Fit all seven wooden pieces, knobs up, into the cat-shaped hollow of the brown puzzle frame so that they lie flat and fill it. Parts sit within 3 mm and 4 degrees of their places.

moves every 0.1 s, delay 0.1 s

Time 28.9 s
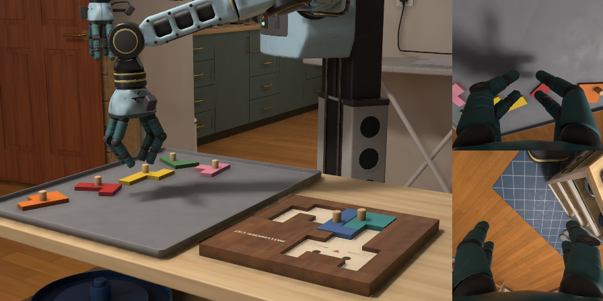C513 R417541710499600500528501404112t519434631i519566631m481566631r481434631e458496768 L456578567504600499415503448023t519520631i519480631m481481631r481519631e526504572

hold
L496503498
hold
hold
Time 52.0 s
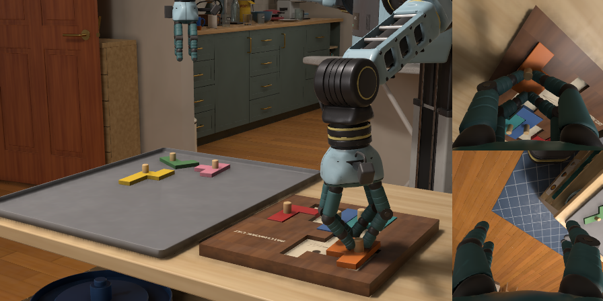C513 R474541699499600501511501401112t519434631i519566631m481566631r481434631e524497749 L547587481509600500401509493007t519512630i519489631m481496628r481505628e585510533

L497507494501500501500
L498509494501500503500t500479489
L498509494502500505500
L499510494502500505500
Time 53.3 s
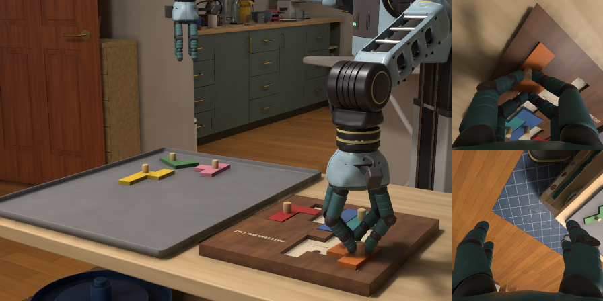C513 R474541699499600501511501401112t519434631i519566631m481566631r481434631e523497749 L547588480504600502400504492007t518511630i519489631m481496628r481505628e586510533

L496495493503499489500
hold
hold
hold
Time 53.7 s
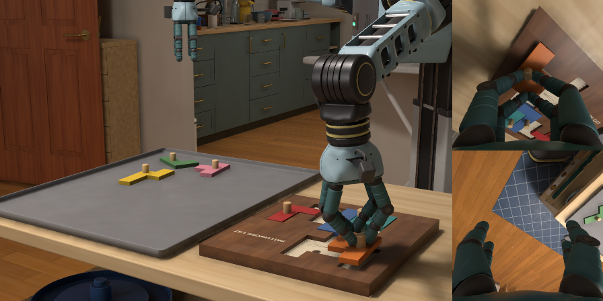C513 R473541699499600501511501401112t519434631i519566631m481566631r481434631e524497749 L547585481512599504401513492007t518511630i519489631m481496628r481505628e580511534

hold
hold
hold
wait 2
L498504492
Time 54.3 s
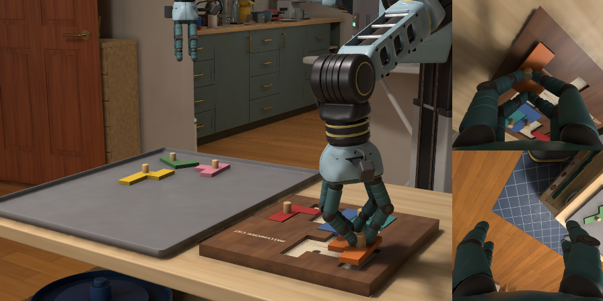C513 R474541699499600501511501401112t519434631i519566631m481566631r481434631e524497749 L547585481513599504401513492007t518511630i519489631m481496628r481505628e580511534

hold
hold
hold
L497506493500500499500
L497508494499501499500
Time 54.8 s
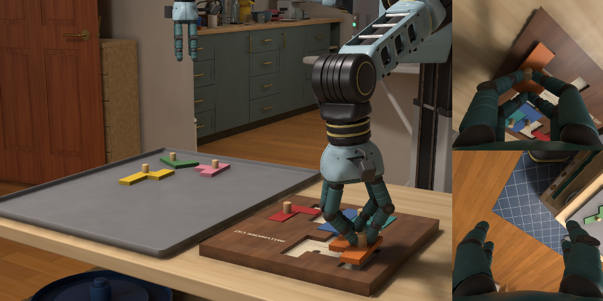C513 R474541699499600501511501401112t519434631i519566631m481566631r481434631e524497749 L547585481513599504401513492007t518511630i519489631m481496628r481505628e580511534

L497510494
L498510494500500500500i499537473r500473481
L498509493
L497507493
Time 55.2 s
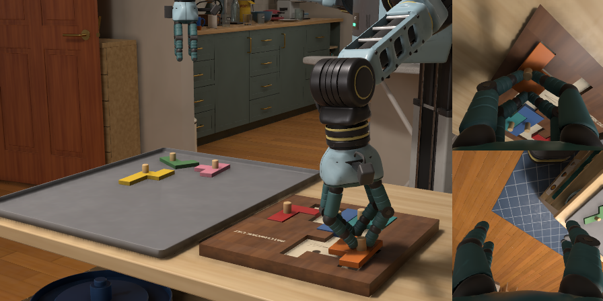C513 R474541699499600501511501401112t519434631i519566631m481566631r481434631e524497749 L548587481513599502401513492007t518511630i519489631m481496628r481505628e581511534

L494506492
L492505492
hold
L495505492
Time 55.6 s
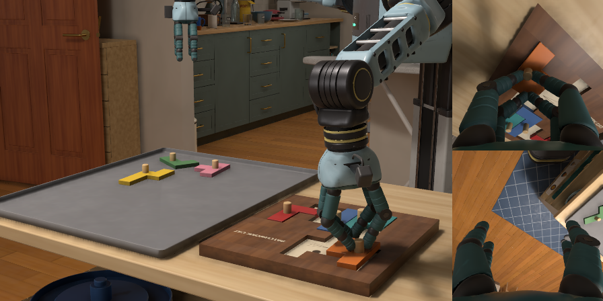C513 R474541699499600501511501401112t519434631i519566631m481566631r481434631e524497749 L546587481513599502401513492007t518511630i519489631m481496628r481505628e580512534

L497506492500500501500
L498508492501500503500
L498509492501500505500
L499509492501500505500
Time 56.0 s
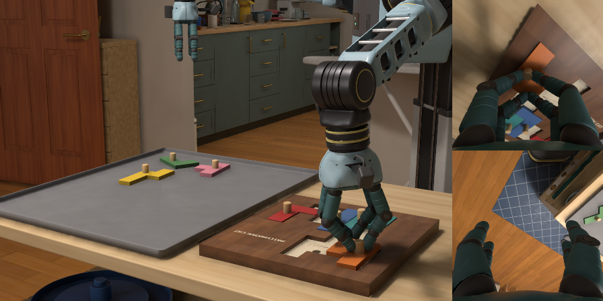C513 R474541699499600501511501401112t519434631i519566631m481566631r481434631e524497749 L547588481509600502401509492007t518511630i519488631m481496628r481505628e582511534

L499509492
L499509492501500502500
L499508492t500480491i499537473
hold
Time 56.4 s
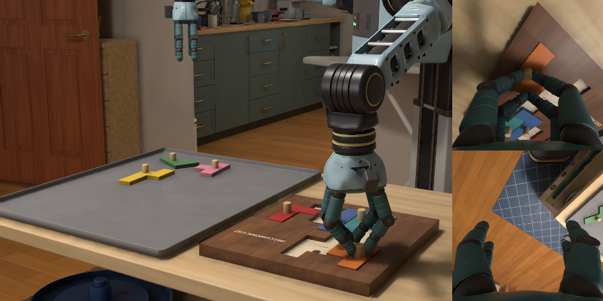C513 R474541699499600501511501401112t519434631i519566631m481566631r481434631e524497749 L547589481505600502400506492007t518511630i519489631m481496628r481505628e584511533

hold
L497505493
hold
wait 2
L498506493t501483492i499533478m500523485r500477485
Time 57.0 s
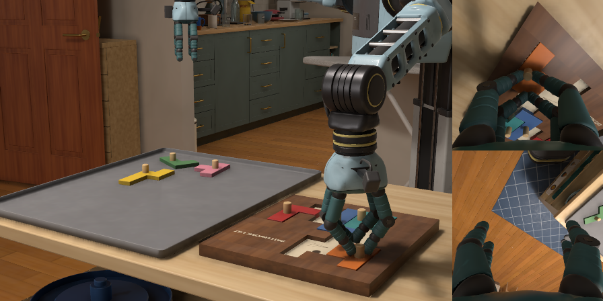C513 R474541699499600501511501401112t519434631i519566631m481566631r481434631e523497749 L547589481505600502400505492007t518512630i519489631m481495628r481505628e584511533

Lt500492497i500515493m500510495r500490495
Lt500501500i500499500m500499500r500501500
Lt500503500i500497500m500496500r500504500
Lt500503500m500496500r500504500
hold
Lm500499500
hold
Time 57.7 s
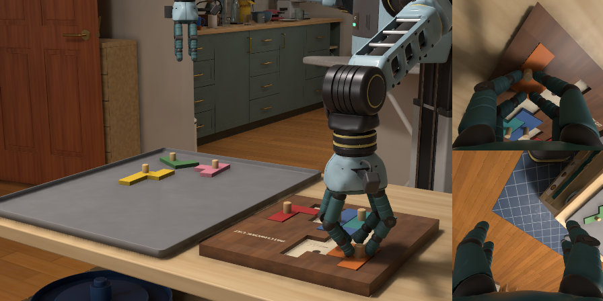C513 R474541699499600501511501401112t519434631i519566631m481566631r481434631e524497749 L547590481505600502400505492014t518515630i519485631m481491629r481510628e584511533

hold
L498493493t500504500i500495500m500493501r500506501
L498483496502500500500t500505501m500492502r500507502
L492480507502502500500m500491502r500507502
L486485522502505500500r500505502
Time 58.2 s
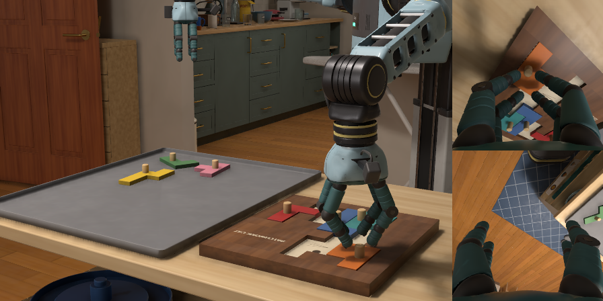C513 R474541699499600501511501401112t519434631i519566631m481566631r481434631e524497749 L547584482505600503400505493022t518519631i519481631m481484630r481516630e588509532

L477491539501509500500i500499500m500496501r500504501
L471494552501512500500
L467496562501514500500
L465498567501515500500
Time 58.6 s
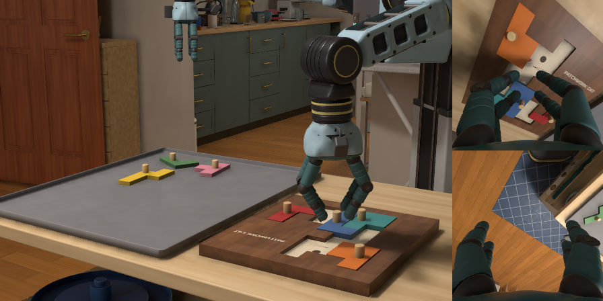C513 R474541699499600501511501401112t519434631i519566631m481566631r481434631e524497749 L539580496505600502400505504023t518520631i519480631m481481631r481519631e595507532

L464500569501515501500
L464502570501514501500
L464503570502514501500
L464503570502514500500
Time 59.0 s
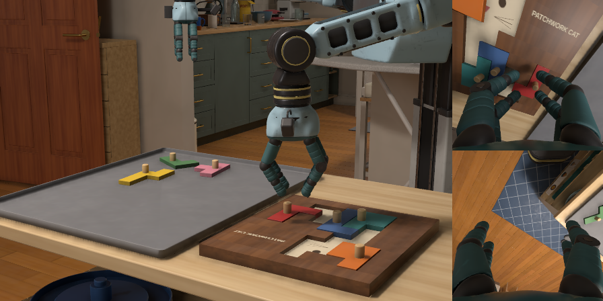C513 R474541699499600501511501401112t519434631i519566631m481566631r481434631e523497749 L525579524504600500403504524023t518520631i519480631m481481631r481520631e593507532

L465503570502515500500
Re509499515 L465503571501515500500e471493505
L465503571501514501500e465492507
L464502571501514501500e459492511
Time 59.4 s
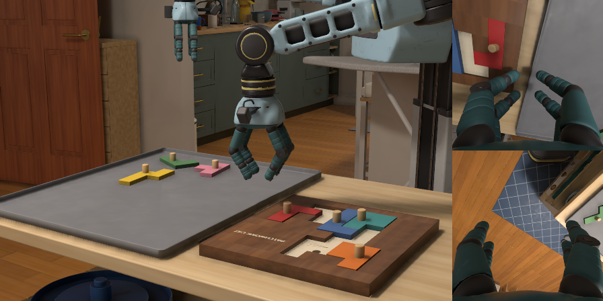C513 R474541699499600501511501401112t519434631i519566631m481566631r481434631e524497749 L515579547504600499408504539023t518520631i519480631m481481631r481520631e584507533

L465503570502514500500e456493516
L464503570502515500500
L464503570502514501500
L464503571501514501500
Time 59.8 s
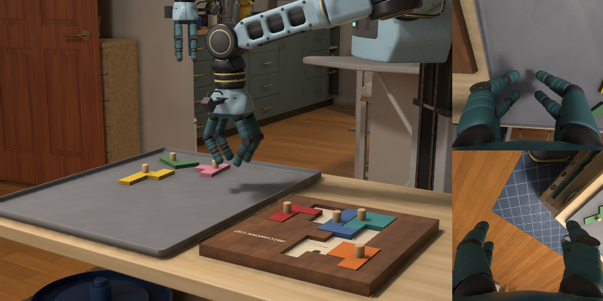C513 R474541699499600501511501401112t519434631i519566631m481566631r481434631e524497749 L502579572503600499416503555023t518520631i519480631m481481631r481520631e567505539

L465503571501514501500
L464502571501515501500
L464503571502515501500
L465503570502514501500e457498554
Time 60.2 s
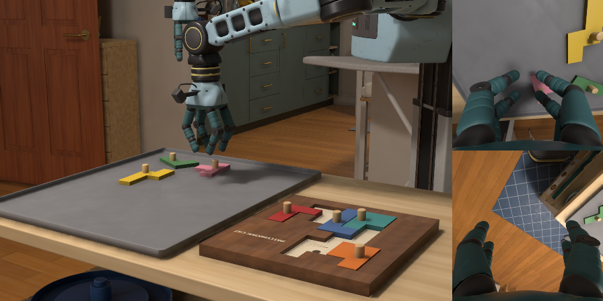C513 R474541699499600501511501401112t519434631i519566631m481566631r481434631e524497749 L488579601502600499429502571023t518520631i519480631m481481631r481520631e545507556

L467504566501513501500
L470504559501512501500
L476506548501509501500
L482506536501506501500
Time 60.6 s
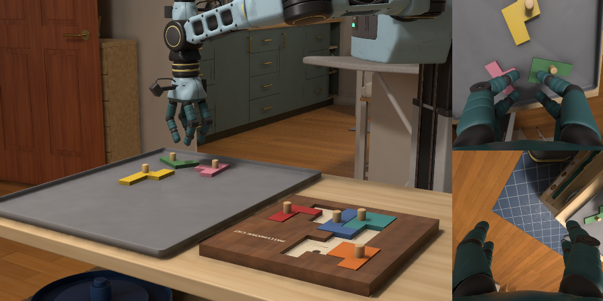C513 R474541699499600501511501401112t519434631i519566631m481566631r481434631e523497749 L479580620502600499439502580023t518520631i519480631m481481631r481520631e535508571

L489505521
L494504509
hold
hold
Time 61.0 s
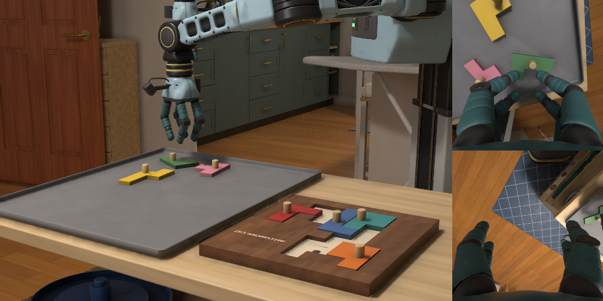C513 R474541699499600501511501401112t519434631i519566631m481566631r481434631e523497749 L475581628501600500442501582023t518520631i519480631m481481631r481520631e532510580

hold
L495508502500500501500
L492513505
L493517504
L496517502
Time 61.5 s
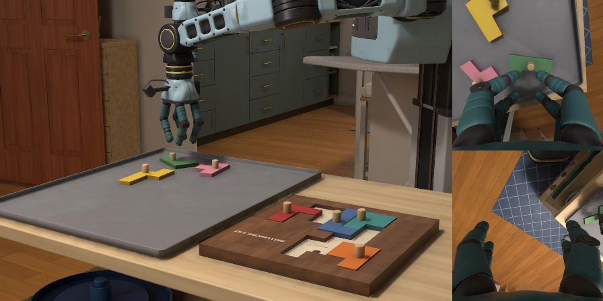C513 R474541699499600501511501401112t519434631i519566631m481566631r481434631e524497749 L474583628500600500442501582023t518520631i519480631m481481631r481520631e532511582

L497517500
L498517499t500499500i500501500m500501500
L498516499t500495498i500507498m500506498r500494498
L498513500t500495500i500505500m500504500r500496500
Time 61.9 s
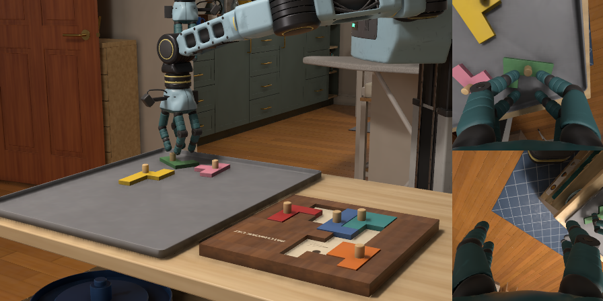C513 R474541699499600501511501401112t519434631i519566631m481566631r481434631e523497749 L474588629500600500442501582023t518520631i519480631m481481631r481520631e531514584

L498509500t500496500i500504500m500504500
L498506500501500500500t500497501i500503501m500503501r500498501
Lt500496501i500504501m500504501r500497501
Lt500496500i500504500m500504500r500496500
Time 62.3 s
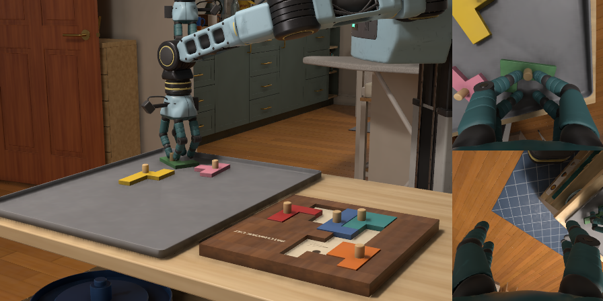C513 R474541699499600501511501401112t519434631i519566631m481566631r481434631e523497749 L474591629500600500442500582013t518515631i519486631m481485631r481516631e531516584

Lt500501500i500499500m500504500r500495500
Lt500493497i500510496m500508497r500492497
Lt500483492i500525487m500522488r500479489
L498500499t500476487i500535478m500530479r500470480
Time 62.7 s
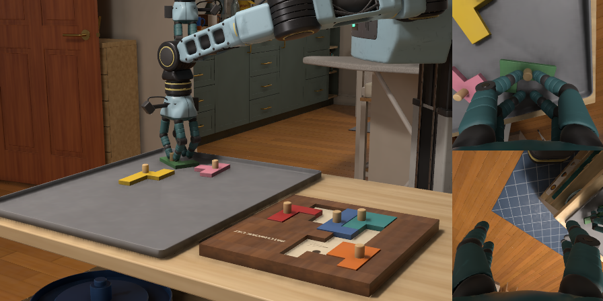C513 R474541699499600501511501401112t519434631i519566631m481566631r481434631e523497749 L474591629500600500442500582011t518513631i519486631m481490631r481510631e531516584

L498493499t500478489i500533480m500524484r500476484
L498484499t500480490i500532481m500522486r500478486
L498475500i500531481
L498470500
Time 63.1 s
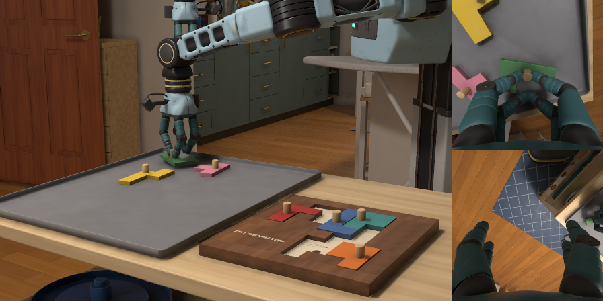C513 R474541699499600501511501401112t519434631i519566631m481566631r481434631e523497749 L474589629500600500442500582007t518511630i519488631m481496628r481506628e531514583

L498474499
L498481499
L499491499
L498497499
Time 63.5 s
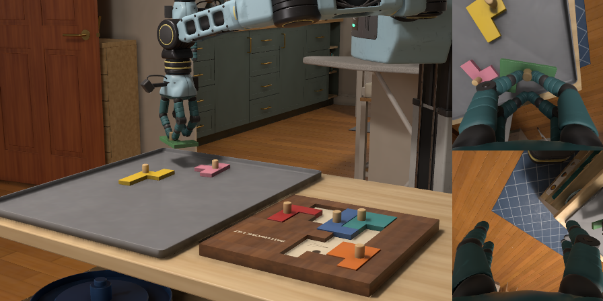C513 R474541699499600501511501401112t519434631i519566631m481566631r481434631e523497749 L474579629500600500442500582007t518511630i519488631m481496628r481506628e531509581

hold
hold
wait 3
L498501501
hold
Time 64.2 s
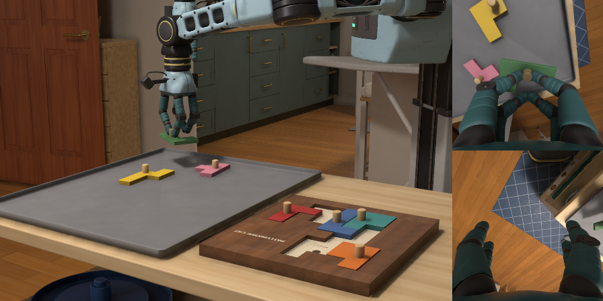C513 R474541699499600501511501401112t519434631i519566631m481566631r481434631e523497749 L474578629500600500442500582007t518511630i519488631m481496628r481506628e532509581

hold
hold
L502501487500494500500
L507500473500487500500
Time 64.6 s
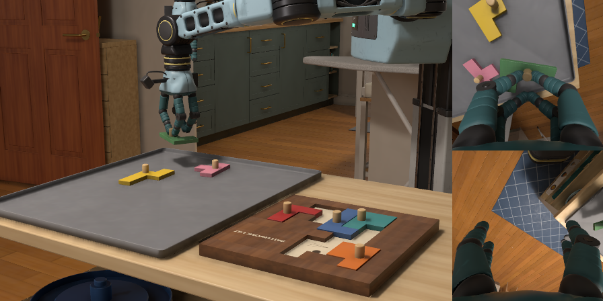C513 R474541699499600501511501401112t519434631i519566631m481566631r481434631e523497749 L474577629500600500442500582007t518511630i519488631m481496628r481506628e531509581

L513499456500478499500
L518499444500471498500
L523500436500467498500
L527501433501465498500e532487450
